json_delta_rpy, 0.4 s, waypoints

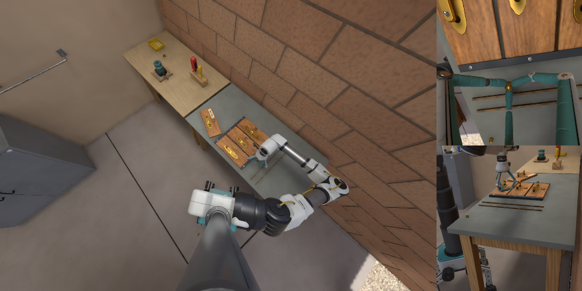R 379 -218 41, -1 -1 -100, 29 -96 0, 11, tips 0 -12 167, 9 6 167, -12 6 167. Base. Camera 32 1 1124, 35 8 -93, 21 -98 -1

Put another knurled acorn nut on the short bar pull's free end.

{"arm": {"position": {"x": 70.7, "y": 63.0, "z": 8.9}, "rotation": {"roll": 0.4, "pitch": -0.5, "yaw": 60.8}, "grip": 0.00, "thumb": {"thumb_x": 0.0, "thumb_y": 4.4, "thumb_z": -2.8}, "index": {"index_x": -6.5, "index_y": -3.0, "index_z": -3.8}, "middle": {"middle_x": 8.1, "middle_y": -5.9, "middle_z": -4.9}}, "base": {"forward": 0.3, "left": 0.3, "turn_left": 0.1}}
